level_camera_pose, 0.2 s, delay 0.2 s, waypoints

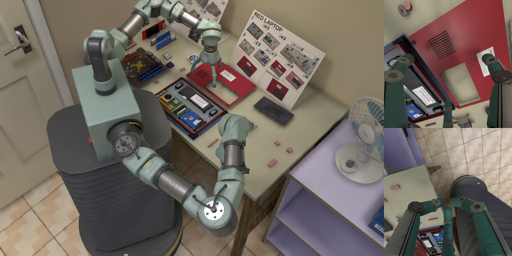R 141 1146 711, 0 100 0, -100 0 2, 14, tips 0 -15 146, 13 7 146, -13 7 147. L 97 1263 1309, -1 100 0, 68 1 73, 142, tips 0 80 147, 68 -40 146, -69 -39 146. Base. Camera 2136, 1 79 61, 100 -1 0
R535787428500600500400500502014t500500500i500500500m500500500 L524816577499600500568501573142t500500500i500500500m500500500 B500500500

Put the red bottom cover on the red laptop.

R535787428500600499400500502014 L531815599500600500580500560142
